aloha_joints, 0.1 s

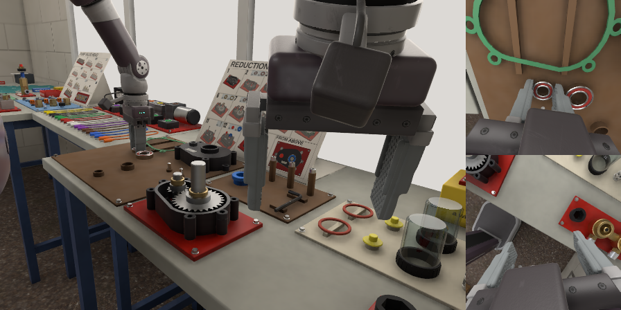R joints 55 11 26 105 26 42 -117, 309 -430 1057, 23 19 -95, 65 -76 0, 94. L joints 11 49 22 76 0 34 -20, 512 278 899, 0 0 -100, -16 -99 0, 33. Torso joints 780. Base. Camera 82 -561 1168, 66 69 -30, 73 -69 3
[0.195, 0.848, 0.377, 1.328, -0.004, 0.589, -0.353, 0.36, 0.968, 0.187, 0.461, 1.841, 0.461, 0.738, -2.035, 1.00, 0.780, 0.000, 0.000, 0.000]

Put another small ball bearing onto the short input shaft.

[0.194, 0.835, 0.375, 1.336, -0.004, 0.596, -0.352, 0.00, 0.968, 0.186, 0.461, 1.841, 0.461, 0.738, -2.036, 1.00, 0.780, 0.000, 0.000, 0.000]
